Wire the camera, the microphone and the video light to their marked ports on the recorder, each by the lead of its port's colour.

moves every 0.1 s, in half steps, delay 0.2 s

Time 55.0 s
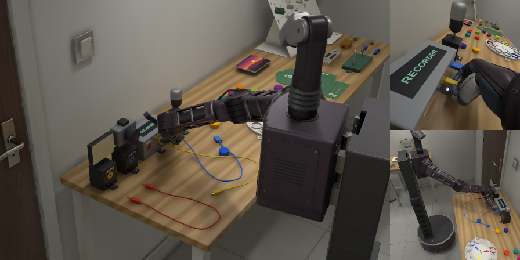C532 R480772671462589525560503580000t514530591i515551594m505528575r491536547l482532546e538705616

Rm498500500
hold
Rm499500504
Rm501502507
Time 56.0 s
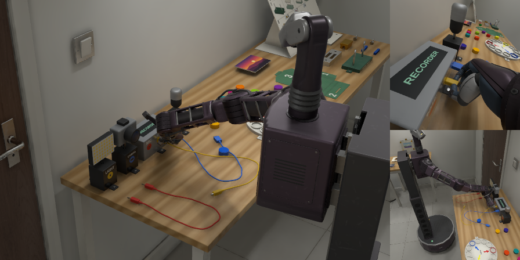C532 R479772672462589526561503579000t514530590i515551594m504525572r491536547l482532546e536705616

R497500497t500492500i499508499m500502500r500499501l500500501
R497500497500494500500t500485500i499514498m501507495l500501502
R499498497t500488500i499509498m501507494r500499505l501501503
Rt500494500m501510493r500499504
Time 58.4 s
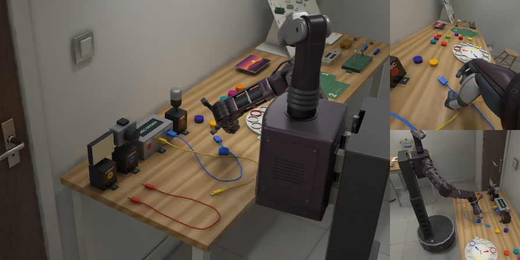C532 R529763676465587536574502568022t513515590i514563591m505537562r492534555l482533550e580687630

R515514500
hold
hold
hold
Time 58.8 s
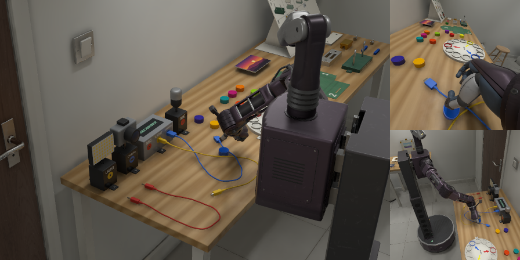C532 R536770678469586540579500561022t513515590i514563591m505537562r492534555l482533550e579690629

hold
hold
hold
R496500499
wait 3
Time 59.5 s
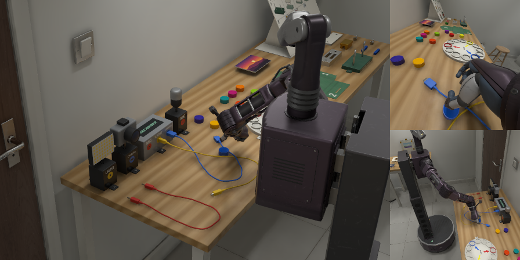C532 R536770678469586540579500561022t513515590i514563591m505537562r492534555l482533550e579690629

R497502501500504500500
R491506508500510500500
R482512517500518500500
R473518525500522500500
R469524530498526499500
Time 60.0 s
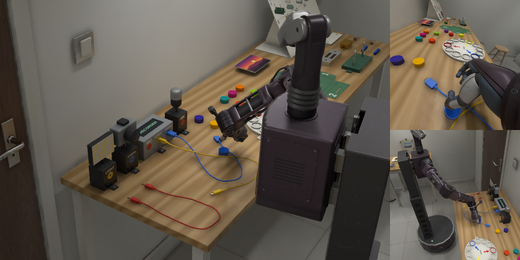C532 R536771678470586541580500560022t513515590i514563591m505537562r492534555l482533550e577691629

R469526530498526499500
R475526526500522500500
R481526519502514501500
R489524515502508501500
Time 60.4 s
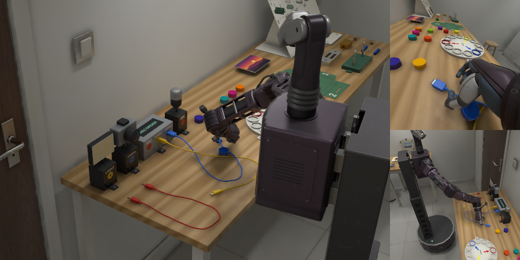C532 R530775685478587544589500545022t513515590i514563591m505537562r492534555l482533550e565698627

R494520511
R498514508
R499508504
hold
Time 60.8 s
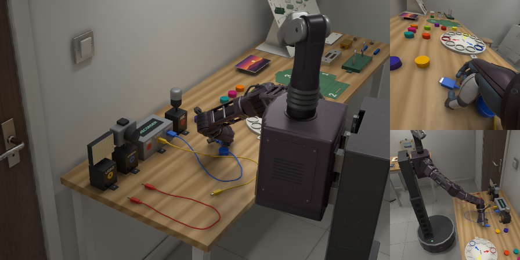C532 R527780689481587546592500538022t513515590i514563591m505537562r492534555l482533550e556704623

R501500498
hold
hold
hold
hold
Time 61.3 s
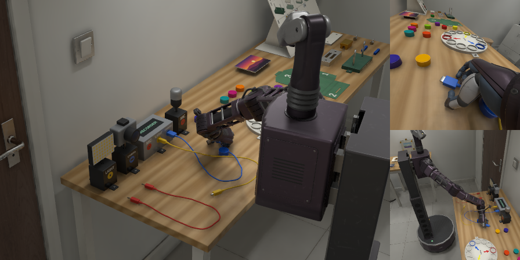C532 R527782689480587546592500538022t513515590i514563591m505537562r492534555l482533550e554706622

hold
hold
R503496497
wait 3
Rt501505500i501495500
hold
Ri500495500
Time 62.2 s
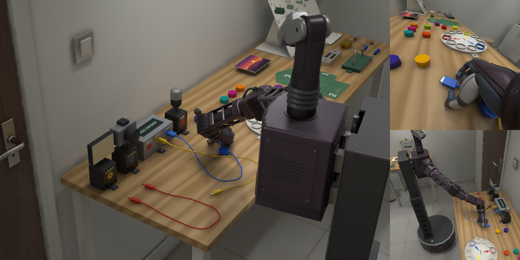C532 R528782689480587546592500538022t513515590i514563591m505537562r492534555l482533550e554705622

Rt500502500i500495500
Rt500502500i500495500
Rt500502500i501495500
Rt500503500i500495500
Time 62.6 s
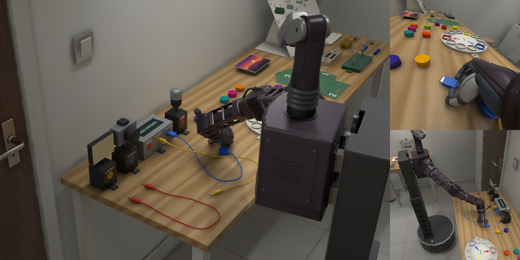C532 R528782689480587546592500538014t514520591i514557592m505537562r492534555l482533550e554705622

Rt500504500i500497500
Rt501510496i502490495m500500499r500500499l500500499
Rt502521489i504481486m500500497r500500497l500500498
Rt504528482i507475478l501500498
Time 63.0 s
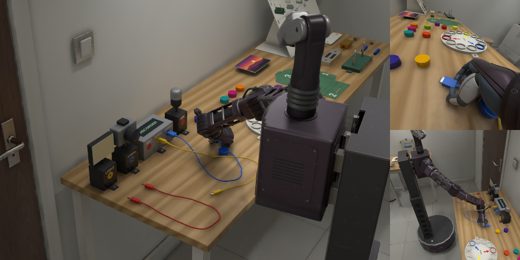C532 R528781689480587546592500538009t514523591i515553592m506536562r492534555l482533550e555705622

R499492497m500500497r500500498l501501498
R499486497t504529480i506473477m500500497r500500498l501501498
R501476498r500500498
R501470498i507472477m500500497r500500498l500500498
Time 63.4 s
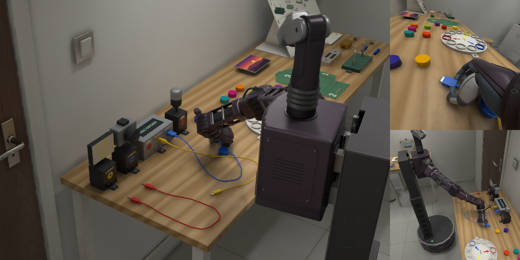C532 R527781689480587546592500538008t515524591i515553592m506537558r492534552l483533547e555705622

R501464498
R501462498i507471476m500500498r500500498l500500498
R501470498
Rm500501498r500501498l500501498
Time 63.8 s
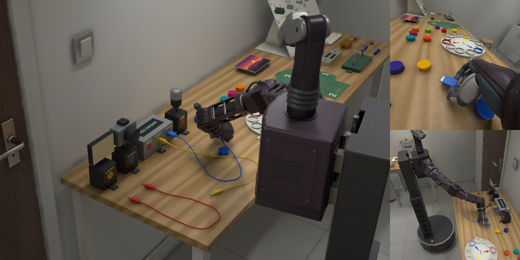C532 R527776689480587546592500538007t515525591i515554592m506537555r492534550l482533545e558702625

hold
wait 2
Rr499501499l500501500
Rm499496505l501498503
hold
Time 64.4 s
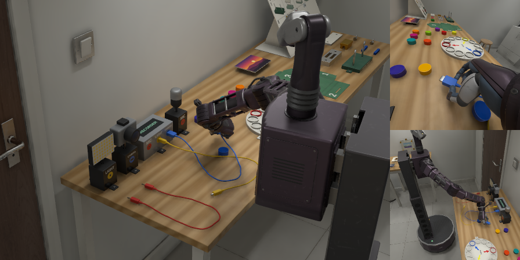C532 R527773689480587546592500538008t515526591i515554592m506538553r492535548l482534543e560699626

Rm499496505
Rm500496505
Rm500496505
Rm500497504
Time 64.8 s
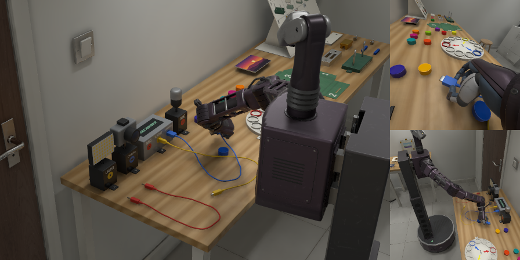C532 R527773689480587546592500538005t515526591i515554592m505533559r491536548l482532546e560699626

hold
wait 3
R499490496498498499500
R499478491498496499500
R496460486496494501500
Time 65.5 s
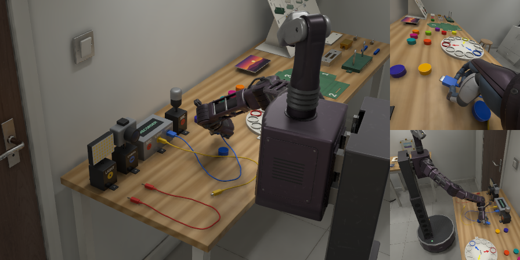C532 R527773689480587546592500538003t515526591i515554592m505529564r491536547l482532546e560699626

R493446483495492503500e530456518
R486430477492488504500e533444521
R479422472492486504500e532438519
R471414466493482508500e539440515
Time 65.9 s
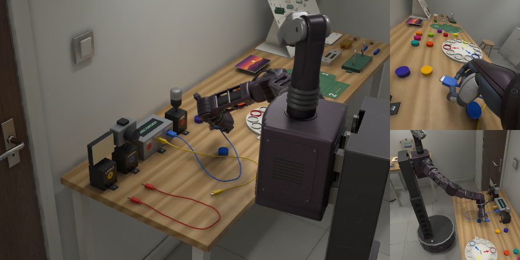C532 R526765687478588543590502543003t515526591i515554592m505529564r491536547l482532546e564694628

R460412460494480511500e532448510
R450416453496480513500e527454507
R444428446496480511500e509460505
R437454436497482510500e486462504
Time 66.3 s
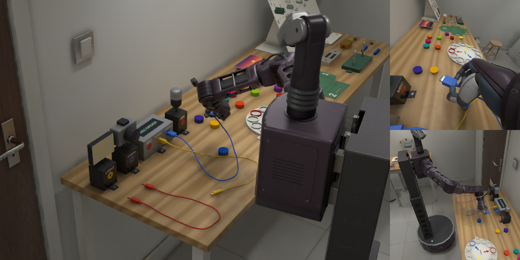C532 R521751681470588536585508552003t515526591i515554592m505529564r491536547l482532546e571683631

R434482424498484506500e461468502
R430508417501488503500e439474499
R426526409502490501500e418478495
R426534409503490499500e409492488
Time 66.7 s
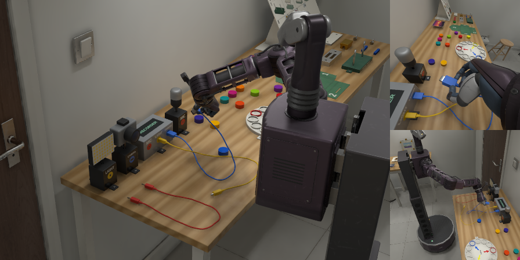C532 R509741669460586531578514561003t515526591i515554592m505529564r491536547l482532546e569675632

R426540411503490499500e399496480
R427550420503486497500e400504472
R426558430506482496500e396518465
R425568440506478494500e405536457
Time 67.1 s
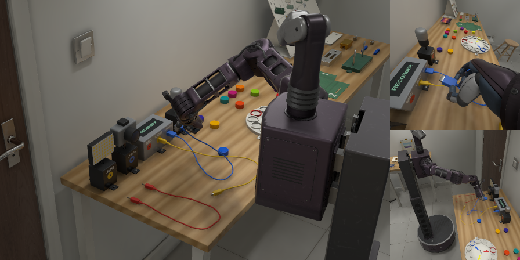C532 R493749650458586529573513567003t515526591i515554592m505529564r491536547l482532546e552673630

R427576447509476492500e411552450
R431572455508476494500
R439570460508478494500
R453550468506484496500
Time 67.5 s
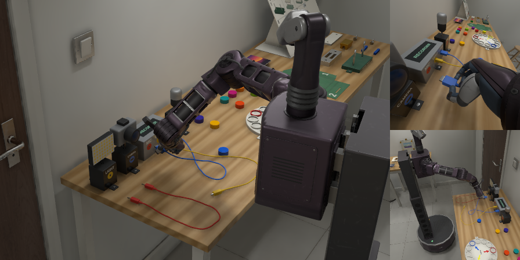C532 R478762639458586527563506578003t515526591i515554592m505529564r491536547l482532546e533678622

R471532478503490497500
R487514489503494499500
hold
hold
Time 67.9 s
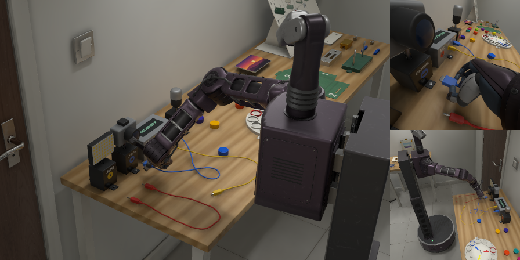C532 R470771634458587526555502584003t515526591i515554592m505529564r491536547l482532546e523688613

R501498498
hold
R498498499
R493498502
R485498508499500502500
R477498514
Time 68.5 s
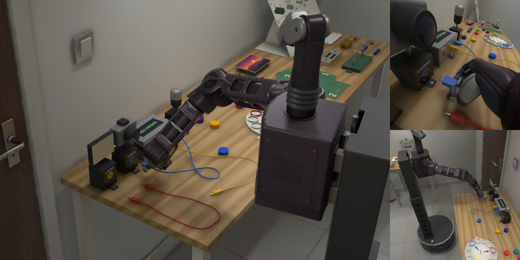C532 R469772634458587526554501584003t515526591i515554592m505529564r491536547l482532546e522688613

R473498519
R472498516
R477498512
R487498506
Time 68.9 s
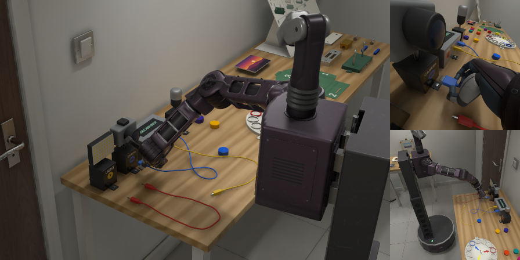C532 R465772637457587526554502584003t515526591i515554592m505529564r491536547l482532546e520689611

R495498503
hold
hold
hold
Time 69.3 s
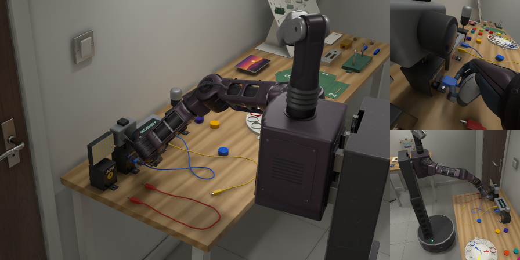C532 R462772639457587526554502584003t515526591i515554592m505529564r491536547l482532546e519691609

R499498497
R498498499
R496498501
R495498503
R494498500500504500500
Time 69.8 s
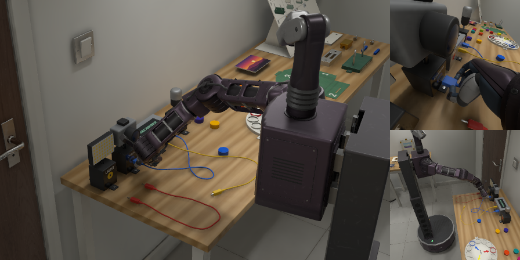C532 R462772639457587526554502584003t515526591i515554592m505529564r491536547l482532546e519691609

R494498500500506500500
R492498499500510500500
R489498501502510501500
R489498501502510501500
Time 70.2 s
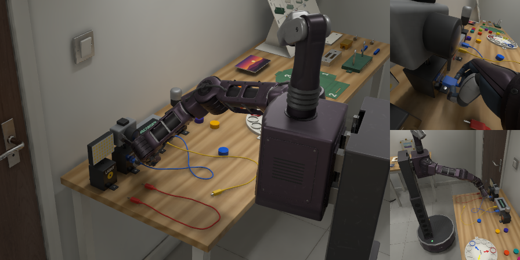C532 R461772640458587527556502583003t514526591i515555592m505529564r491536547l482532546e518692607

R489498501500508500500
hold
R492498499500502500500
hold
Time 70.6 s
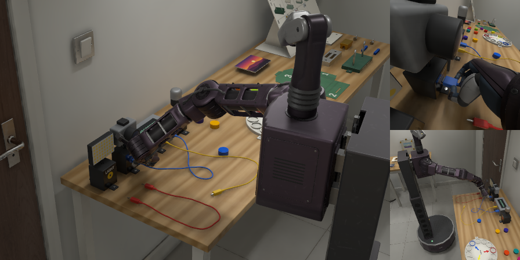C532 R460772640460587529562502579003t513527590i514556592m505529564r491536547l482532546e516693605

hold
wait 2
Rm500499503l500499500
Rm500500508
Rm500500508
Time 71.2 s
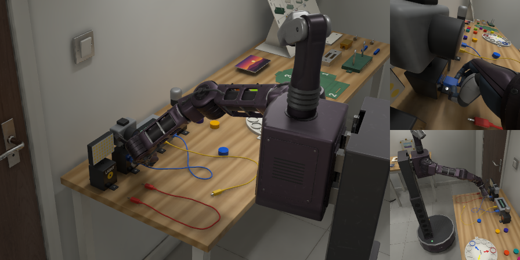C532 R460772640460587530562502578003t513527590i514556592m505529564r491536547l482532546e515694604

Rm500500508
hold
Rm500500507
Rm500501508
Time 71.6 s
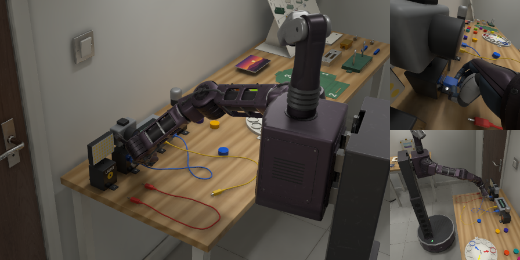C532 R459772640460587530562502578002t513527590i514556592m505528572r491536547l482531546e515694604

Rm500501501
Rm500502499
Rm500504498
Rm500503498
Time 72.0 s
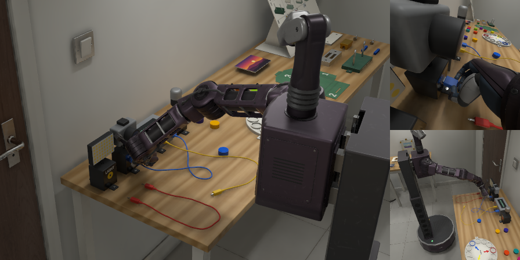C532 R459772640460587530562502578002t513527590i514556592m505527575r491536547l482531546e515694604

Rm501502499
Rm500499501
hold
R496500501
R493500502
R489498503500502500500
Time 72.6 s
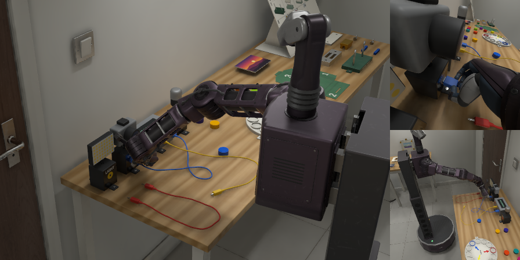C532 R459772640460587530562502578003t513527590i514556592m505529574r491536547l482531546e515694604

R486498504
R484500505502502501500
R483502507502502501500m500499501
R484502505500502500500m500499502
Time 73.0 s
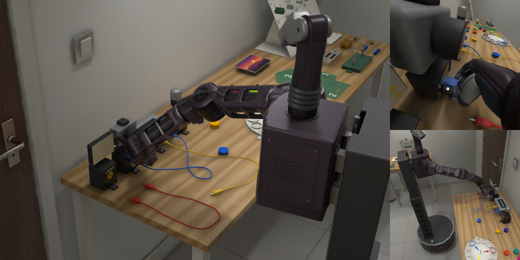C532 R459772640460587530563502577002t511527590i514556592m505529574r491536547l482531546e515695603

R484500505500502500500m500499503
R482502505
Rm500499504
R482502505499500502500m500500504
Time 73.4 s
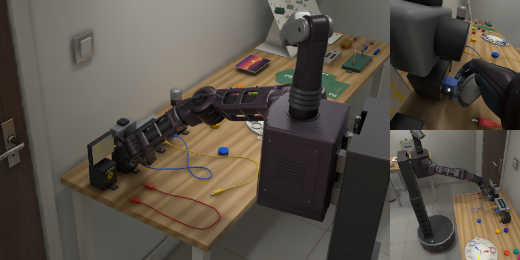C532 R458771641461587532565501576002t510528590i514556592m505527574r491536547l482531546e513696601

hold
hold
R487504502500494500500t504514492i503481491m500501500
R489504501500492500500t501500500i500499500
